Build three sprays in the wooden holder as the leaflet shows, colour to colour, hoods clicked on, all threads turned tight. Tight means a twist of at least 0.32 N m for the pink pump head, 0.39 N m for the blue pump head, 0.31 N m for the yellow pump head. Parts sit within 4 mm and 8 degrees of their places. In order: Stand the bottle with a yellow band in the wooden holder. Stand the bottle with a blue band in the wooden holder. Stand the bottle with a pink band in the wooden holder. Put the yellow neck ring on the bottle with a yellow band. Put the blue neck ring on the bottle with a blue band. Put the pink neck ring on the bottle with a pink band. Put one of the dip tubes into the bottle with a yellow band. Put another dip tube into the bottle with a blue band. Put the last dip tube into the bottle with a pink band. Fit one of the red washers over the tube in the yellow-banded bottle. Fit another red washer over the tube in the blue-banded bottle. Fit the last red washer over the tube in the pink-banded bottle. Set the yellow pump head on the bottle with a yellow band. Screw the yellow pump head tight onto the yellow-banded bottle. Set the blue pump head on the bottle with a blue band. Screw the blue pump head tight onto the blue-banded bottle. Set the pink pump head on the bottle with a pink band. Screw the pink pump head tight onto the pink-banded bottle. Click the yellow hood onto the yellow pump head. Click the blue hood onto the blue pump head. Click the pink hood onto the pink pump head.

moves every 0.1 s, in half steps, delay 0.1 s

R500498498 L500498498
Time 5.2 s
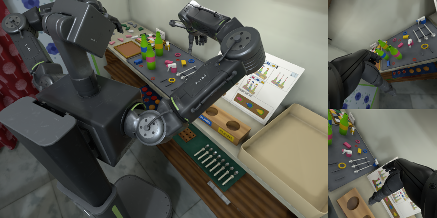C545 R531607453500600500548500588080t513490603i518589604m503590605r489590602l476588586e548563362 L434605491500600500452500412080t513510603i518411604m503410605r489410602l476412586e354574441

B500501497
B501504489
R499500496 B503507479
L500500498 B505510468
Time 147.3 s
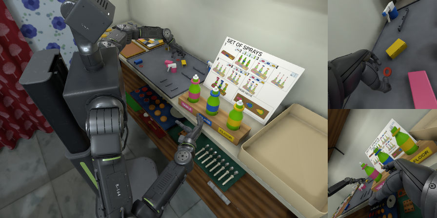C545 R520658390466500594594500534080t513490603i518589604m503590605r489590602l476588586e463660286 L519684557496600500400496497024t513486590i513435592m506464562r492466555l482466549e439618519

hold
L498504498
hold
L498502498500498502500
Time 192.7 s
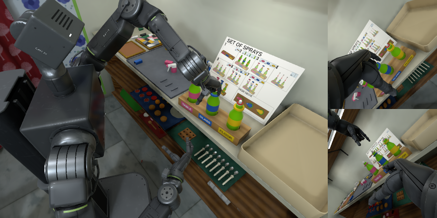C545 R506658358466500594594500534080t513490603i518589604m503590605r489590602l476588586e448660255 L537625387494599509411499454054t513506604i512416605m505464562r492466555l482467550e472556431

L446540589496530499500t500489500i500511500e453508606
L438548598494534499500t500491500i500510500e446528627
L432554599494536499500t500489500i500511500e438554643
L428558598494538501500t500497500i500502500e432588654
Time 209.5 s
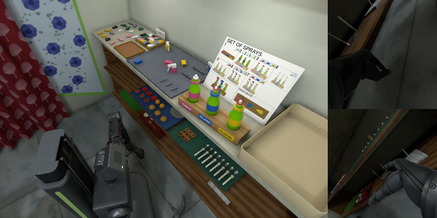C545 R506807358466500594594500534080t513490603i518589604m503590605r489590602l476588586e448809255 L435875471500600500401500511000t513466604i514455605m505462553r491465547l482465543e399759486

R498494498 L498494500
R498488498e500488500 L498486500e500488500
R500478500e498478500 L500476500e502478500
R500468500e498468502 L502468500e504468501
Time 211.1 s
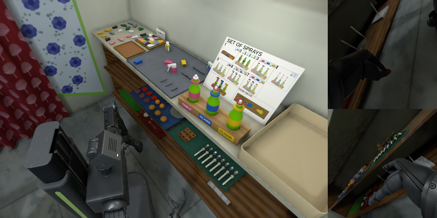C545 R506778358466500594594500534080t513490603i518589604m503590605r489590602l476588586e449780254 L435846471500600500401500511000t513466604i514455605m505462553r491465547l482465543e397730486

R500448498e498450500 L500448500e500450500
R500448498e498450500 L500448500t501488495r500499499e502450500
R500446498e502448498 L500446500e500448500
R498450500e502450500 L500450500e500450500
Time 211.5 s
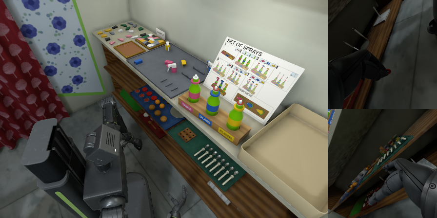C545 R506769358466500594594500534080t513490603i518589604m503590605r489590602l476588586e449771254 L435837471500600500401500511000t513465604i514455605m505462553r491464547l482465543e397721486

R500452500e500452500 L500450500e500452500
R500452500e498452502 L500452500e502454500
R500450500e498450502 L500450500e502452500
R498448498e498448500 L500448500e502450500
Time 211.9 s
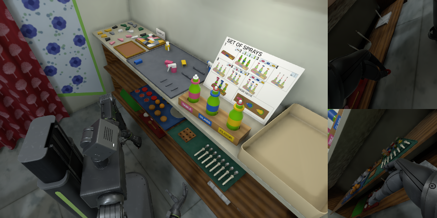C545 R506761358466500594594500534080t513490603i518589604m503590605r489590602l476588586e449762254 L435828471500600500401500511000t512465604i514455605m505462553r491464547l482465543e397712486

R498448498e500448500 L500448498e500448500
R500448498e500450500 L500448498e500450500
R500450500e500452500 L500450500e500450500
R500450500e500452500 L500448500e500450500
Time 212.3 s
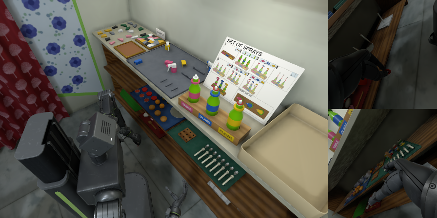C545 R506751358466500594594500534080t513490603i518589604m503590605r489590602l476588586e449753254 L435819471500600500401500511000t512465604i514455605m505462553r491464547l482465543e397703486

R500450500e500450500 L498450500e500450500
R500448498e500448500 L498448498e500450500
R500448498e500448500 L500448500e500450500
R498450498e500450500 L500448500e500450500
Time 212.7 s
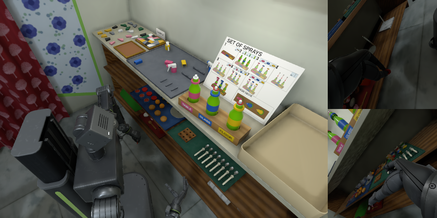C545 R506742358466500594594500534080t513490603i518589604m503590605r489590602l476588586e449744254 L435810471500600500401500511000t512465604i514455605m505462553r491464547l482465543e397694486

R498454500e498454502 L500452500e502454502
R500460500e495458505 L500460498e510460502
R500470500e493466507 L500470498e512470502
R500480498e495478505 L500480500e510480502
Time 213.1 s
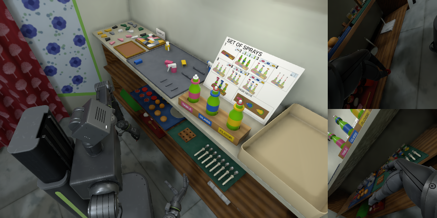C545 R506735358466500594594500534080t513490603i518589604m503590605r489590602l476588586e448737255 L435802471500600500401500511000t512465604i514455605m505462553r491464547l482465543e399687486

L500490500e504490501
hold
hold
Lt503488496
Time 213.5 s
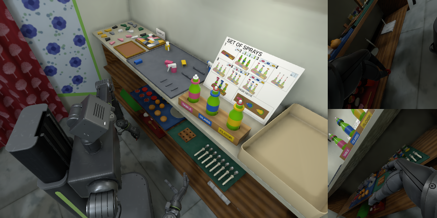C545 R506733358466500594594500534080t513490603i518589604m503590605r489590602l476588586e448735255 L435801471500600500401500511000t512465604i514455605m505462553r491464547l482465543e399686487

hold
hold
hold
R500494500e500492500 L500492500e498494500
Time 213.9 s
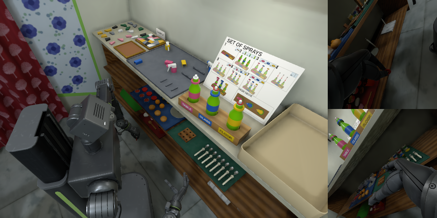C545 R506733358466500594594500534080t513490603i518589604m503590605r489590602l476588586e448735255 L435801471500600500401500511000t513466604i514455605m505462553r491464547l482465543e399685487

R500484500e500484500 L500484500e498486500
R498474498e500474500 L500474500e500476500
R498466498e498466500 L498466500e500466500
R500456498e500456500 L500456498e500456500
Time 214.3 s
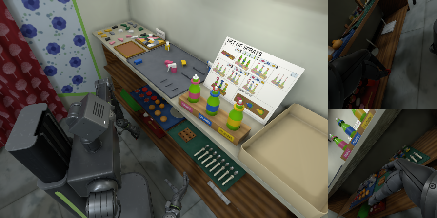C545 R506730358466500594594500534080t513490603i518589604m503590605r489590602l476588586e448731255 L435798471500600500401500511000t513466604i514455605m505462553r491464547l482465543e399682486

R500448500e502450500 L500446500e498448500
R500438500e505444495 L500438498e492440499
R498436498e507442493 L500436500e490440498
R498442498e503446495 L500442498e492444499
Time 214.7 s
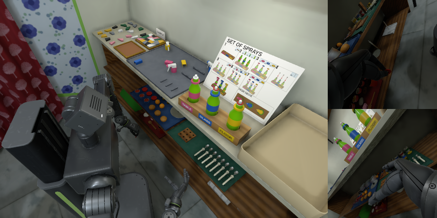C545 R506721358466500594594500534080t513490603i518589604m503590605r489590602l476588586e449722254 L435788471500600500401500511000t513466604i514455605m505462553r491464547l482465543e398672486

R500448498e502450498 L500448498e496448499
R500452500e500454502 L500452500e500454500
R500450500e500452500 L500450500e500452500
R500452498e498452502 L500452500e502452500
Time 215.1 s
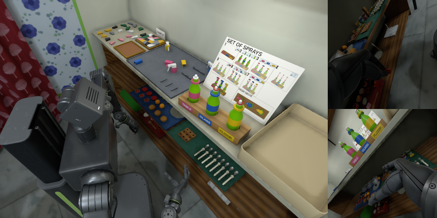C545 R506711358466500594594500534080t513490603i518589604m503590605r489590602l476588586e449713254 L435779471500600500401500511000t513466604i514455605m505462553r491464547l482465543e397663486

R500450498e498450500 L498448498e500450500
R500450498e498450500 L500450498e502450500
R498448500e500448500 L500448498e500448500
R498446500e502446500 L500446500e500448500
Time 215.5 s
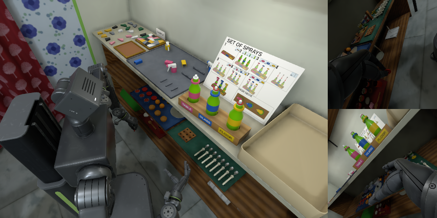C545 R506703358466500594594500534080t513490603i518589604m503590605r489590602l476588586e449704254 L435770471500600500401500511000t513466604i514455605m505462553r491464547l482465543e397654486

R498446498e500448500 L500446500e500448500
R500448498e498450500 L498448500e502450500
R500448498e500450500 L500448498e500450500
R500450498e500450500 L500450498e500450500
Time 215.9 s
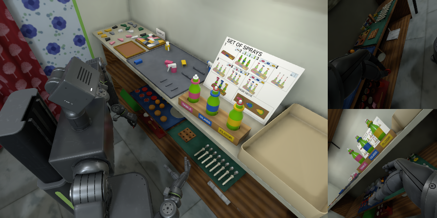C545 R506693358466500594594500534080t513490603i518589604m503590605r489590602l476588586e449695254 L435761471500600500401500511000t513466604i514455605m505462553r491464547l482465543e397645486

R498448498e500450500 L500448498e498448500
R498450498e500450500 L500450500e500450500
R500450500e500450500 L498448500e500450500
R500450500e500450500 L500448500e502450500
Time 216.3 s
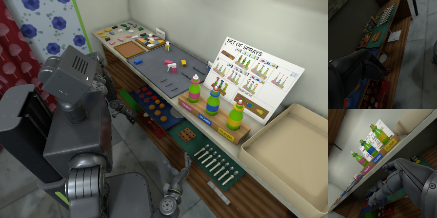C545 R506684358466500594594500534080t513490603i518589604m503590605r489590602l476588586e449686254 L435752471500600500401500511000t513466604i514455605m505462553r491464547l482465543e397636486

R500448498e500450500 L500448498e500448500
R498450498e500450500 L500450498e500450500
R498450498e500450500 L498450498e500450500
R500450498e500450500 L498448500e500450500
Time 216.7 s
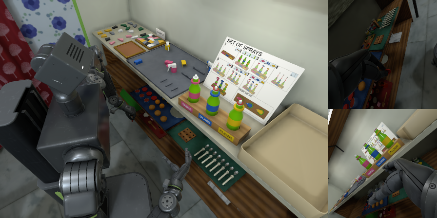C545 R506675358466500594594500534080t513490603i518589604m503590605r489590602l476588586e449677254 L435743471500600500401500511000t513466604i514455605m505462553r491464547l482465543e397627486

R500450498e498452502 L500450500e502450500
R500450498e498450502 L500450498e502450500
R498450498e498450502 L500450498e504450501
R498452498e498452502 L500452498e504452501
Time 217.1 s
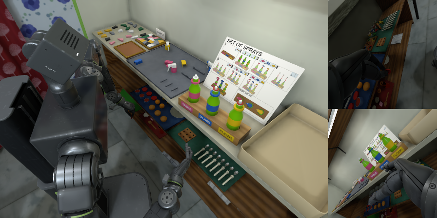C545 R506667358466500594594500534080t513490603i518589604m503590605r489590602l476588586e448668254 L435734471500600500401500511000t513466604i514455605m505462553r491464547l482465543e398618486

R498460498e495456505 L498460500e509458503
R500468500e495466505 L500468500e510468502
R500480500e497478505 L500478500e506478501
R500490498
